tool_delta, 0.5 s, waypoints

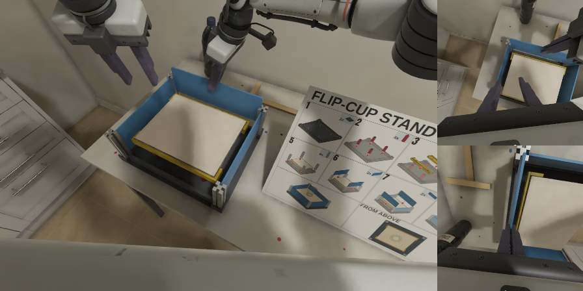R -16 384 474, -26 96 14, -47 0 -88, 3. L -178 283 375, 2 96 29, 100 0 -5, 50. Base. Head 3 56. Camera 1332, 0 83 56, 100 0 0

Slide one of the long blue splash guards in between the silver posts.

R511500538499499499497 L500500500 B500500500 E500500
